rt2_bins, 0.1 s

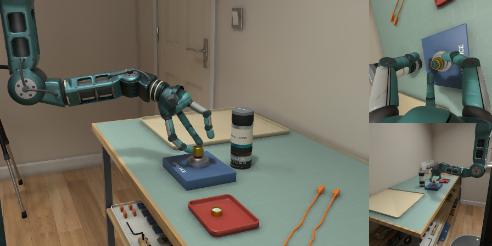R 375 -326 95, 23 -57 -79, -30 73 -61, 55, tips 0 -36 152, 31 18 152, -31 18 152. Base. Camera -373 -1033 447, 67 68 -28, 71 -70 0

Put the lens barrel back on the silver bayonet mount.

0 128 128 133 128 128 128 159 128 128 128 128 128 128 128 128 128 128 128 128
